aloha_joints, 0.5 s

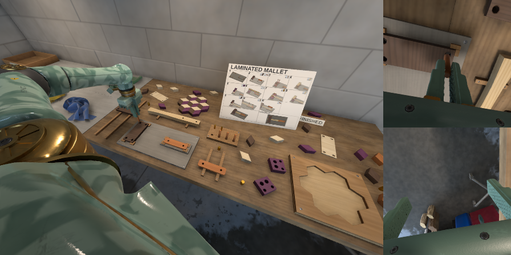R joints 109 84 -112 118 -123 98 -107, 368 -415 145, 0 0 -100, 93 36 0, 110. L joints 94 93 -107 83 117 -86 -56, 333 633 91, -1 0 -100, 94 34 -1, 9. Torso joints 357. Base. Camera 119 54 555, 52 46 -72, 67 -75 0
[1.645, 1.621, -1.863, 1.446, 2.047, -1.493, -0.971, 0.08, 1.899, 1.474, -1.956, 2.063, -2.144, 1.703, -1.864, 1.00, 0.357, 0.000, 0.000, 0.000]

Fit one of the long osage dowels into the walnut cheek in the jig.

[1.644, 1.620, -1.863, 1.450, 2.046, -1.492, -0.965, 0.00, 1.898, 1.474, -1.956, 2.063, -2.144, 1.702, -1.864, 1.00, 0.357, 0.000, 0.000, 0.000]
